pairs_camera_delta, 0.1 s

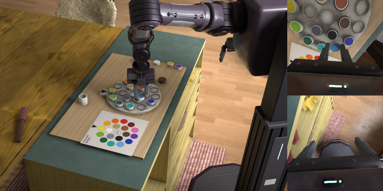R 423 -176 1914, -8 60 79, 98 -10 17, 110. L -12 -3 1691, -2 79 61, 100 -1 3, 30. Base. Camera 1100, 2 -80 -61

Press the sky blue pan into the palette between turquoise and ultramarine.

R: position x=+0 y=+0 z=+0 | L: position x=+3 y=+23 z=-3 rotation rx=-0.1 ry=+0.5 rz=+0.2 grip=-10 | base forward=+0 left=+0 turn_left=+0.0
